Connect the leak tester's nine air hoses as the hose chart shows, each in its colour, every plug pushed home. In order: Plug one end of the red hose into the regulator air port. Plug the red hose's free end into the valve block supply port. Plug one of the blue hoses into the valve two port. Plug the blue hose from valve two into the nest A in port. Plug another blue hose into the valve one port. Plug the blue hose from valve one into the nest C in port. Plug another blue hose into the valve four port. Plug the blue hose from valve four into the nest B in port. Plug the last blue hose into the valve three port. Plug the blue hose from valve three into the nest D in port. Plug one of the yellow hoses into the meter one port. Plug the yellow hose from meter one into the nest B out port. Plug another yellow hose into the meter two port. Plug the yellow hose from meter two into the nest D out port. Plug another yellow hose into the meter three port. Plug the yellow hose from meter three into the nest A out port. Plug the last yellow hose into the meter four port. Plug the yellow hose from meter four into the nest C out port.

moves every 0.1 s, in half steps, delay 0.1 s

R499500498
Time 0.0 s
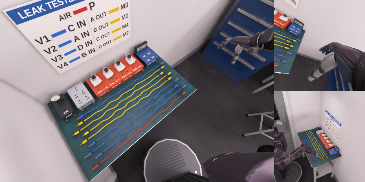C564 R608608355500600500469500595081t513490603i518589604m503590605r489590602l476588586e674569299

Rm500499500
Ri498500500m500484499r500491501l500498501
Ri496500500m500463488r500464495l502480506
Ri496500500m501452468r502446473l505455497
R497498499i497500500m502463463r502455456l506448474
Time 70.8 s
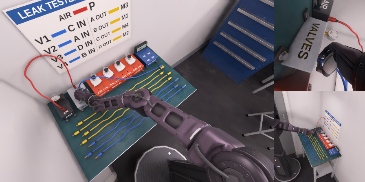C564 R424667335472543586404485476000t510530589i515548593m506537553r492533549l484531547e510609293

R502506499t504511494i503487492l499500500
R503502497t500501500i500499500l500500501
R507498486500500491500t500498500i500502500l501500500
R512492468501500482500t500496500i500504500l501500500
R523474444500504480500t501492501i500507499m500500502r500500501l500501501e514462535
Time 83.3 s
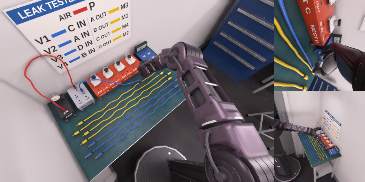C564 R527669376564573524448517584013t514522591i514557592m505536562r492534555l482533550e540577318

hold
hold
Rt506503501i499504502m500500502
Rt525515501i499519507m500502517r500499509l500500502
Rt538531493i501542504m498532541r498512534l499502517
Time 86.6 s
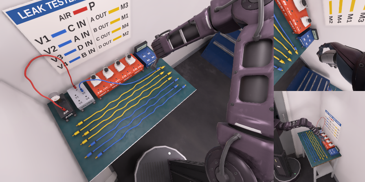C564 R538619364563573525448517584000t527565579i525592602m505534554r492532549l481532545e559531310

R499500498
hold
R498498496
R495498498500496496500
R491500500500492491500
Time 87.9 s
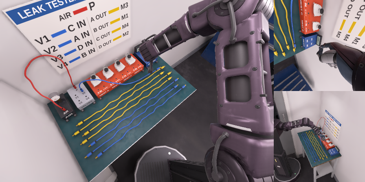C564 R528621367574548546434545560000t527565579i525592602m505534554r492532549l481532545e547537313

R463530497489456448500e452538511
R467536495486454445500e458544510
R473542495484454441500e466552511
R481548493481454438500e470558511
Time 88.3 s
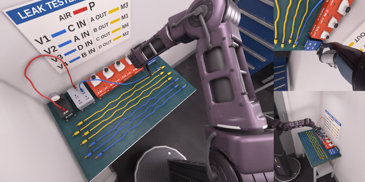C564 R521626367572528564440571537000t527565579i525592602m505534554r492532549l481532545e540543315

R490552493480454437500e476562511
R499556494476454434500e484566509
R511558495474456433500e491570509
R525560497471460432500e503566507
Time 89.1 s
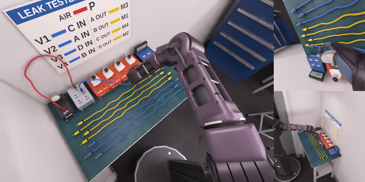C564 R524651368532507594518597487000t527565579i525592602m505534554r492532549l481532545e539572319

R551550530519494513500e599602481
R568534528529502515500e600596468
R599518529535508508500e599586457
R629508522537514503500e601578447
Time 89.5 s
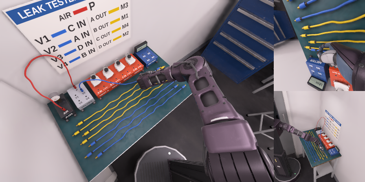C564 R537663375528495596514599501000t527565579i525592602m505534554r492532549l481532545e563597313

R651500508534520502500e601568438
R652498486526530514500e602548434
R617494468513536538500e592522441
R569488464507538563500
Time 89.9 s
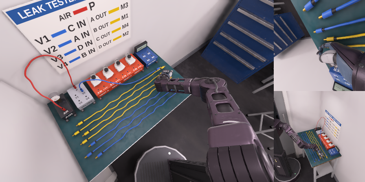C564 R564663376542480588512598517000t527565579i525592602m505534554r492532549l481532545e579606303

R529482471506542581500
R504482480506546590500
R490484487508552595500e528512470
R480486494508554595500e515520471
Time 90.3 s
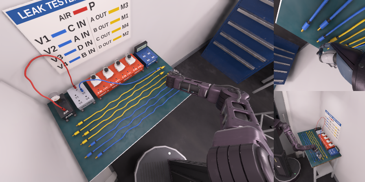C564 R575661369573515567458587527000t527565579i525592602m505534554r492532549l481532545e594607292

R477484497508554591500e507524473
R480478500508550584500e505524473
R483474501507546578500e505524473
R487472501507540569500e502522475
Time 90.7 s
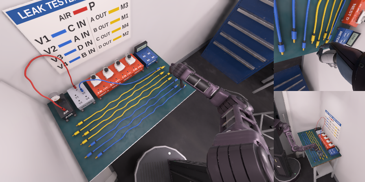C564 R571659369569560540429546554000t527565579i525592602m505534554r492532549l481532545e596612286

R492472502506536561500e501518478
R496474502505530550500e502516479
R499474503506524541500e501514484
R501478502504520533500e500510487
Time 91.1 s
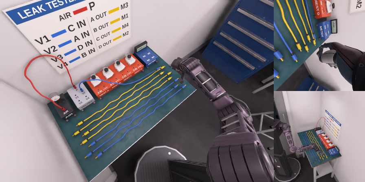C564 R569654369546584528433513573000t527565579i525592602m505534554r492532549l481532545e597616282

R502482499503516525500
R502488499501510517500
R499494498502504508500
hold
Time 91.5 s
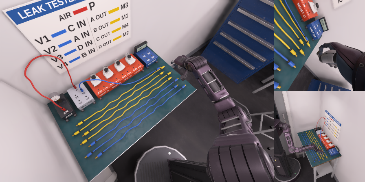C564 R569651369534591525439500579000t527565579i525592602m505534554r492532549l481532545e597617280

hold
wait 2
R497498497
hold
hold
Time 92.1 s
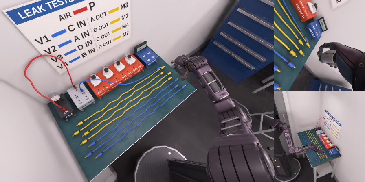C564 R569651369534591526439500579000t527565579i525592602m505534554r492532549l481532545e597617280

R497498499
hold
R497500499
R489514509
R478532523
R466548537
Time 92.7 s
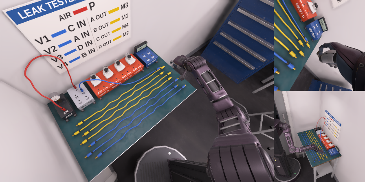C564 R568653371534591526439500579000t527565579i525592602m505534554r492532549l481532545e595617281

R460556542
R463550539
R471540529
R483534516
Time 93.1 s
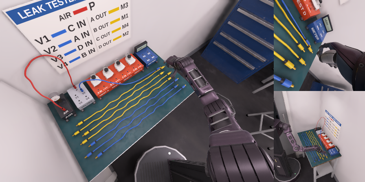C564 R560665380534591525439500579000t527565579i525592602m505534554r492532549l481532545e583619289

R492536506
R495536502501502502500
R496538500
R496534500500500500500
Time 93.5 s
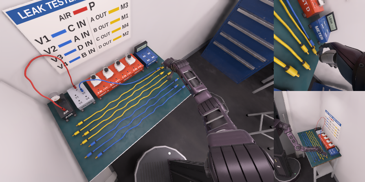C564 R559674382533591525440500580000t527565579i525592602m505534554r492532549l481532545e579621290

R498528496
R504514489
R510504482
R513498481
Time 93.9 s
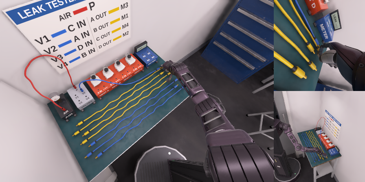C564 R559677381533591525440500580000t527565579i525592602m505534554r492532549l481532545e578621290

R511496482
R506482489
R500468496
R497460499
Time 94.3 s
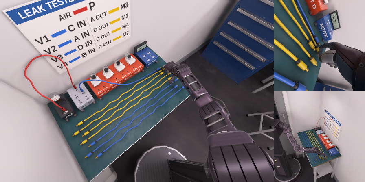C564 R561674378533591525439500580000t527565579i525593602m505534554r492532549l481532545e582622287

R496464500
R498476501
R497488499
hold
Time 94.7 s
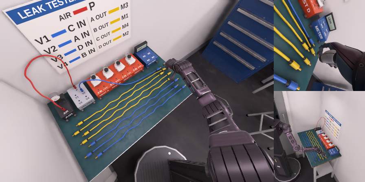C564 R561669379533591525440500580000t527565579i525593602m505534554r492532549l481532545e584620287

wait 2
Rt500496506i498499501
Rt498480518i494499501m500501502r500500501l500500501
Rt492451527i491498502m500502506r500501503l501500502
Rt489440521i492497502m500501506r500501504l501500503
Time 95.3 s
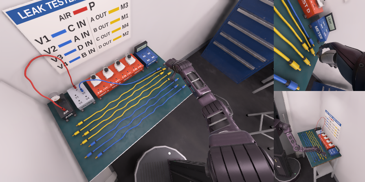C564 R561669379533591525440500580000t527556590i521592603m505534555r492532549l481532546e584620287

Rt488444508i494497501m500502507r500501504l501501503
Rt491463498i496498501r500501503l500501503
Rr500501503
hold
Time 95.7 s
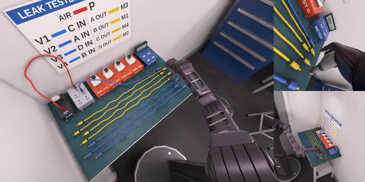C564 R561669379533591525440500580052t515498606i514588604m505536562r492533554l482532549e584620287

R497496499t499503500i500496501
R484478503502504495500t500510498i500489498
R468460506505508487500t500514493i500484490
R449458508505512478500t500513488i500486487
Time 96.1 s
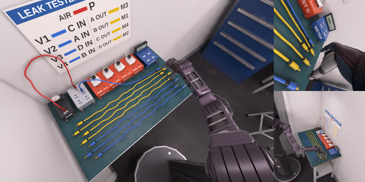C564 R560667379535590525440500580053t513495604i513584605m505536563r492534556l482533550e583620288

R437470511507516473500t499510488i500490489
R432498514508518470500t500511492i501490495
R434526515509518472500t501511497i501490499
R450540512506512480500t501510499i501488500
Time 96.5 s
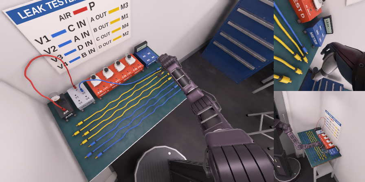C564 R549662382553581525450507586029t513510592i513567592m505536563r492534556l482533550e571621293

R468542508503506488500i500499499
R485530505502502495500t500507498i501493497m500500498r500500498l500500499
R494512501t500503500i500497500m501500500r499500500l501500500
Rt500501499i501493499m500500499
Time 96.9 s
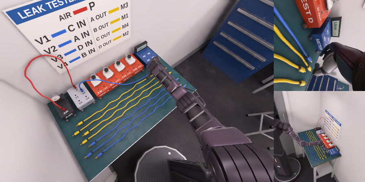C564 R541670384563574523456509590012t514522590i514557590m505536562r492534555l482533550e558622297

Rt501508497i502486495m500500498r500501498l500500498
Rt501501500i500500501m500500501r500500501l500500501
Rt501507498i501496499m500500499r500500499l500500499
R501500497t500497502i498508504m500500502r500500502l500500501
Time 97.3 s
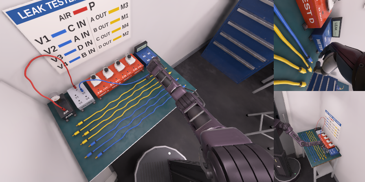C564 R541670384563574524456509589003t514527589i516547588m505536560r492534554l482533549e558622297

R504518498
R507536501i499505502r500500501
R505544502
R503542501
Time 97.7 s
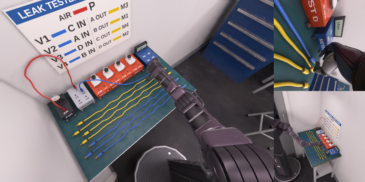C564 R542674385563574523456509590009t514524590i514555592m505536562r492534556l482533550e557622297

R501526497
hold
R501502497500502500500
hold
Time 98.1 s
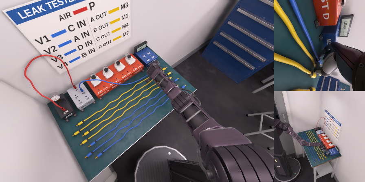C564 R543680385563574524456509589009t513524590i515555592m505536562r492534556l482533550e553621297

R501502497
R501502497t502504501i501495500
Rt502505500
R501504497i501495500
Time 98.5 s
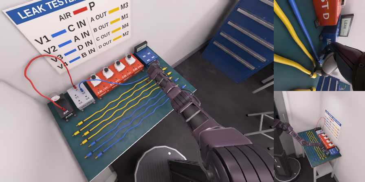C564 R543680385563574523457509590009t513524590i515554592m505536562r492534556l482533550e553621297

Rt501499500i500495500
Ri500495500
Ri500495500
Ri501495500
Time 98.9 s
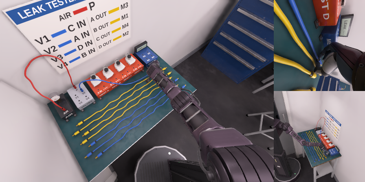C564 R542680385563574523457509590006t513524591i515548592m505536562r492534556l482533550e553621298

Rt502504499i501496498
Rt503514494i503489492m500500498r500500498l500500499
Rt504522488i504482485m500500497l501500498
Rt504524486i505480483r500500497
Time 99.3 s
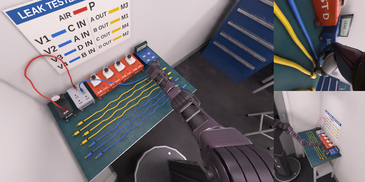C564 R542680385563574523457509590004t513525591i516546592m505536561r492534555l482533549e553621298

Ri505479483m500500497l501501498
Rm500500497r500500498l501500498
Rt505524485r500500498
Ri505478482m500500497r500500498l500500498
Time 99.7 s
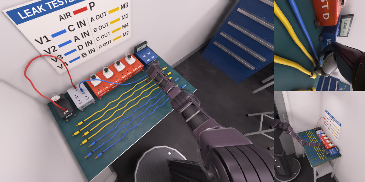C564 R542680385563574523457508590003t513526591i516546592m505536558r492534552l483533547e553621298

Rr500500498l501498500
hold
Rt505524484
hold
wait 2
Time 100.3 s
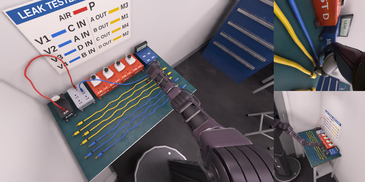C564 R542680385563574523457508590003t513526591i516546593m505536555r492533550l483531546e553621298

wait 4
R501476497
R497448493499502503500
R481426482500510513500
R466418469497518523500
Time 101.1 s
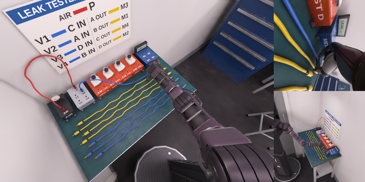C564 R542676385562575523457508590002t513527591i516547593m505536555r492533550l483531546e556622297

R457422465495522528500
R455430464496524530500
R456436465496524530500
R456438467498522529500e458516486
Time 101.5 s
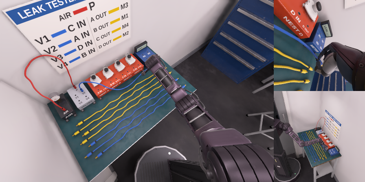C564 R534660378549586513469503595002t513527591i516547593m505536555r492533550l483531546e558624294

R464448475500518524500e397530463
R474466477497514517500e366526453
R478478477495510513500e390508467
R480478481496510511500e418494478
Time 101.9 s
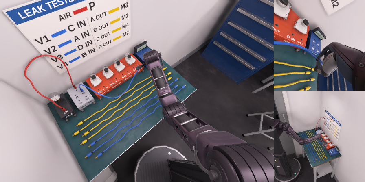C564 R526650372533594507482499598002t513527590i516547593m505536555r492533550l483531546e540629288

R477466480499514516500e404482478
R466454469499518522500e379466472
R457446463499522527500e375450471
R452442458498524529500e385440474
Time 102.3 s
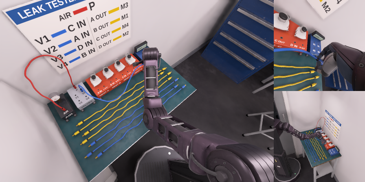C564 R521643368521598502491499600001t512528590i516546593m505536555r492533550l483531546e519626282

R452442458498524529500e399434471
R452440458500522529500e408428467
R450440457503522530500e412420461
R447442456503524530500e415408453
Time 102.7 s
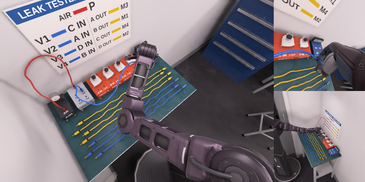C564 R510631359500600500508500600001t512528590i516546593m505536555r492533550l483531546e497612275

R446444454504524529500e433422449
R444444451506524528500e453446445
R444444449506524528500e465464439
R441444448508524527500
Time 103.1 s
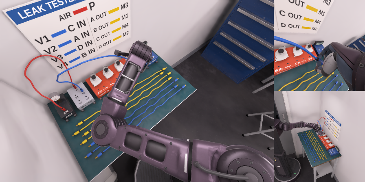C564 R496618349476597507528500596001t512528590i516546593m505536555r492533550l483531546e481595261

R438446447510524526500
R435448444512524525500
R433458445512524525500
R436474446512524525500e502508422
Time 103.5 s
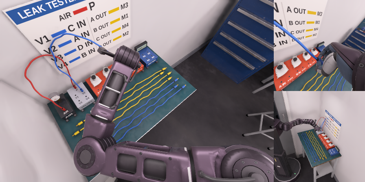C564 R484608339462591518542500591001t512528590i516546593m505536555r492533550l483531546e477590248

R438504451513526525500e521554431
R443542458513524523500e541590446
R450574468511520519500e560610462
R461596478509516516500e570612481
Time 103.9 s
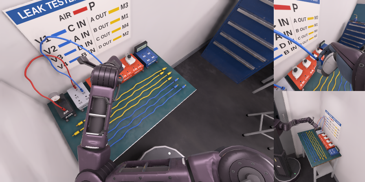C564 R470608330452581534558501582001t512528590i516546593m505536555r492533550l483531546e481599233

R471604485510514513500e576604494
R474606487509512511500e579592504
R473608490510510513500e579580514
R473606495511510515500e576570527
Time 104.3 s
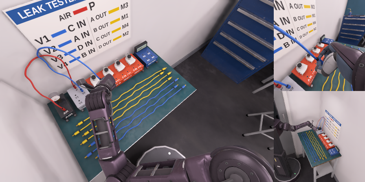C564 R462629327449573545566500575001t512528590i516546593m505536555r492533550l483531546e496621231

R472604502515510518500e572560542
R470596511521506521500e566548558
R471582518521504521500e553532564
R478560519517502518500e531516554
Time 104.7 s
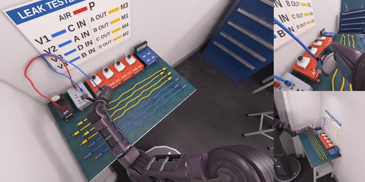C564 R455651328444561556571500571001t512528590i516546593m505536555r492533550l483531546e511634239

R487538515513500514500
R494514507
R498500501
hold
